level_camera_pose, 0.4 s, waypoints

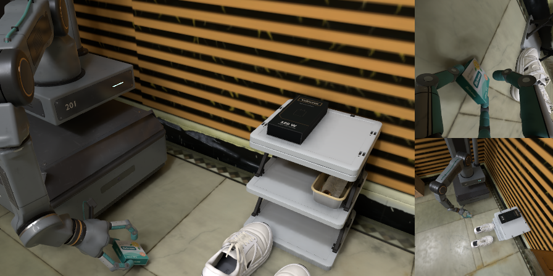R -209 726 643, 60 70 39, 77 -36 -53, 65, tips 0 -49 146, 23 13 144, -39 25 147. Camera 794, 0 53 85, 100 0 0
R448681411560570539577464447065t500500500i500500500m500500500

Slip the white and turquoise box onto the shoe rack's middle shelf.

R457665411567556549574459446051t500511499m511484497
